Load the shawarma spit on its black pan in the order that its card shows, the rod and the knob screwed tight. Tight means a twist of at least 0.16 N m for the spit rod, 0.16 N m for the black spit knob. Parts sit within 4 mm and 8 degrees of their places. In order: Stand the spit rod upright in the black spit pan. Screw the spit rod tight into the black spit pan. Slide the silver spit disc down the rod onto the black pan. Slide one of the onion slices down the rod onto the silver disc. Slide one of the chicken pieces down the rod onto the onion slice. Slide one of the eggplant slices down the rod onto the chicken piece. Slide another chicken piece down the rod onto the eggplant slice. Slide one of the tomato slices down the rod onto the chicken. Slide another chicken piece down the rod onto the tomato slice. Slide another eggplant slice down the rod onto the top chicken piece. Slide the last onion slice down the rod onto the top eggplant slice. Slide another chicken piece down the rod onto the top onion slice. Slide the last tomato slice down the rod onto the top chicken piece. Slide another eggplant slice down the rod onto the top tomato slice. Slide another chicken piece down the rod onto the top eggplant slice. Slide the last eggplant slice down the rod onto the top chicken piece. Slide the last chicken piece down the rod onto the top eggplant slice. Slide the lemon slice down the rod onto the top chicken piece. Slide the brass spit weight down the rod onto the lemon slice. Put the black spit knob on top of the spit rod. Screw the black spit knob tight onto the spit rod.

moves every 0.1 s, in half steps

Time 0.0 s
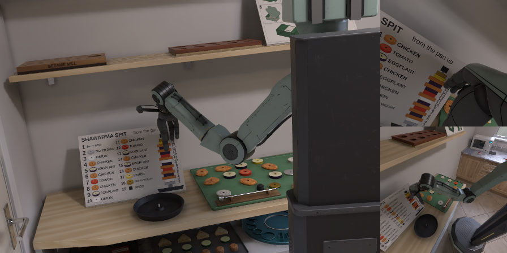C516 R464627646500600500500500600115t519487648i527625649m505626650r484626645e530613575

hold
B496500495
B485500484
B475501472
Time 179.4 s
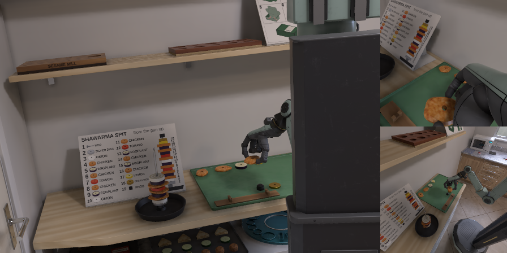C516 R545645627469594484449498586033t521520635i521591635m508554577r487551568e588639539

R410452481501516502500
R410452481501516502500
R410452481501516502500
R410454481501514502500
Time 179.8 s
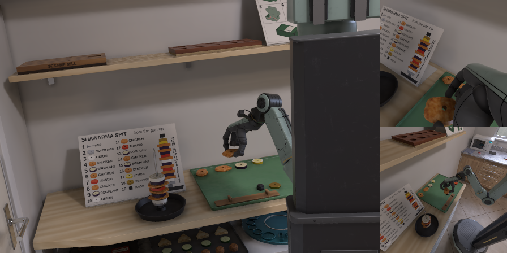C516 R525635623467594489461497592033t521520635i521591635m508554577r487551568e583639542

R412454480499514503500
R410452481499516503500
R410452481501514502500
R409452479501514502500
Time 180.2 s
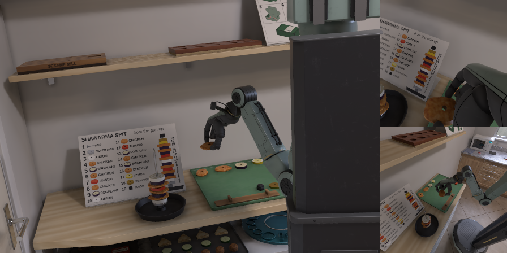C516 R504624618465593493472497596033t521520635i521591635m508554577r487551568e572636548

R409454479500514500500
R407460480500514500500t501504499
R403466479500516500500
R401476480500516500500
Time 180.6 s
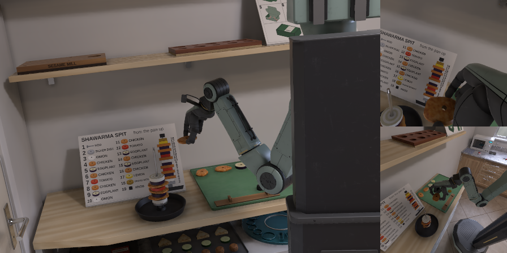C516 R483615614464593497484497599033t521520635i521591635m508554577r487551568e556631553

R400486478501516502500
R403496479501514502500
R408502481501514502500
R427504485501512502500
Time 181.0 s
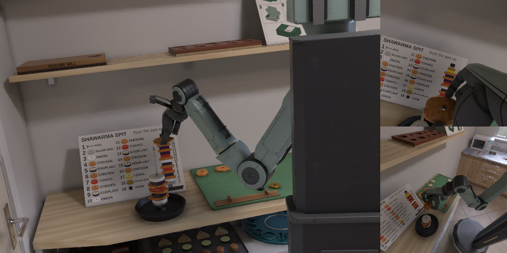C516 R462614609464593501496497600033t521520634i521591635m508554577r487551568e541624551

R452504489500508500500
R476502495
R493500499
hold
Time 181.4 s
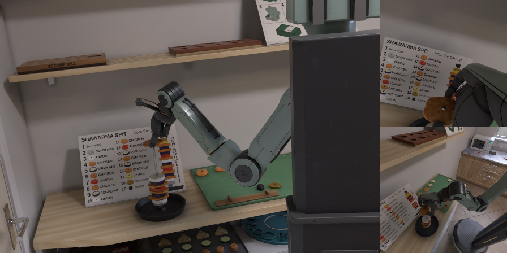C516 R454615608464593503500497600033t521520634i521591635m508554577r487551568e536622550

hold
R500502500
R500510500
R501518502
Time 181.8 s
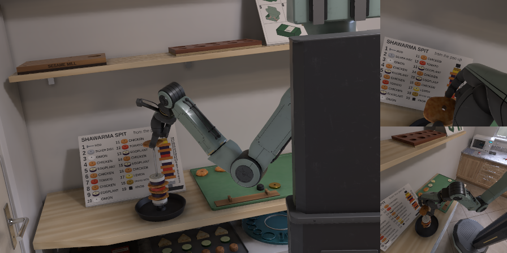C516 R454616608464593503500497600033t521520634i521591635m508554577r487551568e537622550

R501524502
R501526502
R501516502
R502506504
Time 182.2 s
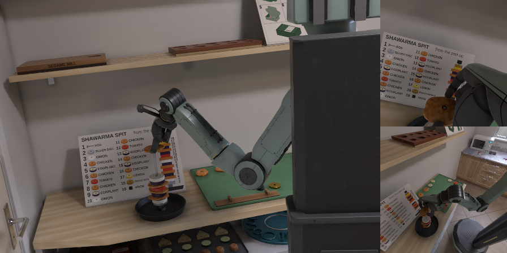C516 R455620608464593502499497600033t521520634i521591635m508554577r487551568e539624549

R502502499
R502502495
R500500496
R495502498
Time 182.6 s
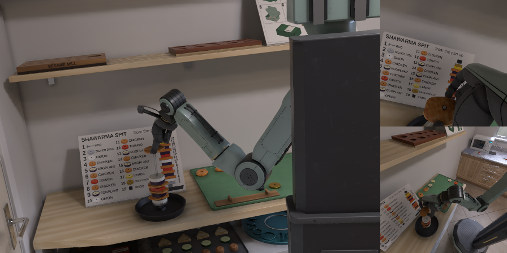C516 R455621608464593503500497600033t521520634i521591635m508554577r487551568e540624549

R496514502
R501528502
R503552501
R502574499
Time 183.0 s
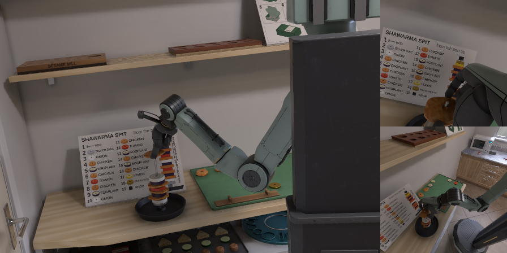C516 R454628608464593502499497600033t521520634i521591635m508554577r487551568e543626547

R502584499
R502580499
R502560499
R500536500t500503500i500497499
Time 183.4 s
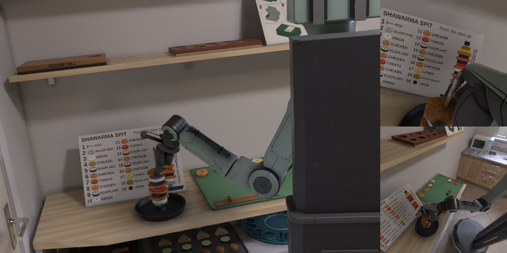C516 R455644608464593502499497600033t521520634i521591635m508554577r487551568e550630544

R500514500t500501500i500499500
R502500499t500500501i500500501
R502494499t500499502i500501502
R500494500t499500502i499501503
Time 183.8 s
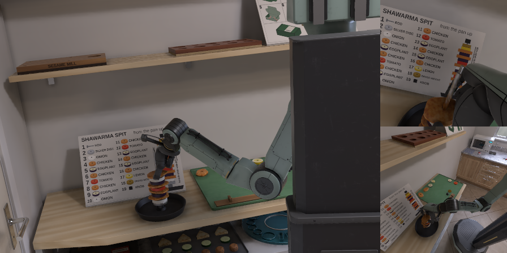C516 R455646608464593503500497600035t521519635i521592636m508554577r487551568e551631544

Rt499499503
Rt499497506i499503506
Rt499495508i499503507m500499504r500499503
Rt499496505i499504505m500500507r500499506
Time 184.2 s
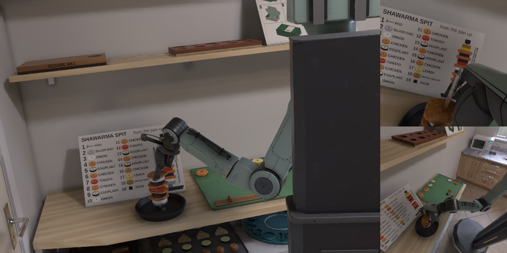C516 R455645608464593503500497600040t520516642i519596643m508553578r487551569e550631544

R503498501i500502502m500499509r500497508
R515496500i500502501m500500507r500499507
R533496502498500501500m500499505r500499505
R562494505496500500500r500500503
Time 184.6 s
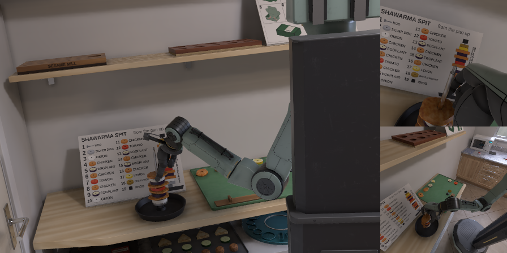C516 R458645608464593502500498600042t519514644i519599645m508552588r487549578e553632543

R587496508t500501497i500498497m500500502r500500502
R601502515498500501500t500503497i500498500
R604508522t500505499i500496500m500500499r500500499
R604514527t501502496i501498495m500500501r500500501
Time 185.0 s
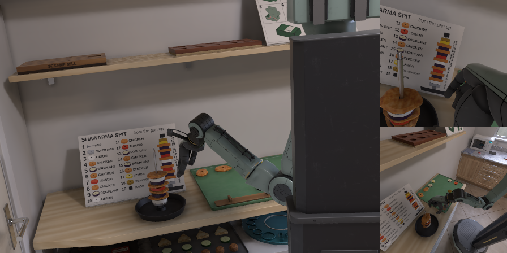C516 R479645612464593500499499600039t519517641i519597645m508552589r487548579e567636540

R602516527t500501500i500498499m499500500r500500499
R602516527t500503499i500497499m500500497r500500497
R604516527t500499500i500501500m500501500r500500501
R604516527t500502499i500498498m500500499r500500501
